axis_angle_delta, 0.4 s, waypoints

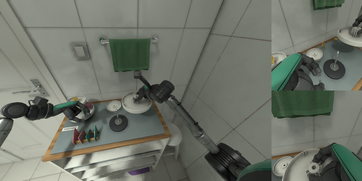R 491 -96 218, 30 49 -82, 86 -50 1, 23, tips 15 26 124, 24 63 125, 5 65 125, -10 42 56, -22 42 51. L 435 180 174, -17 -54 -82, -95 31 0, 24, tips 15 -27 124, 23 -66 125, 7 -67 125, -10 -40 66, -21 -39 60. Base. Camera 114 -16 553, 79 -15 -60, -17 -98 1

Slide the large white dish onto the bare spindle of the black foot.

right position: -0.1 8.6 0.0; rotation: 0.50 0.11 0.86 0.2; gripper: 0.9; thumb: 0.6 3.3 -1.3; index: -0.3 -1.7 -0.7; middle: 0.0 -1.7 -0.7; ring: -0.1 0.1 -0.1; little: 0.0 0.0 0.0
left position: 0.0 0.0 0.0; gripper: 2.4; thumb: 0.0 0.0 0.0; index: 0.1 0.0 0.0; middle: 0.0 0.0 0.0; ring: 0.0 0.0 0.0; little: 0.0 0.0 0.1
base: 0.0 0.0 0.0
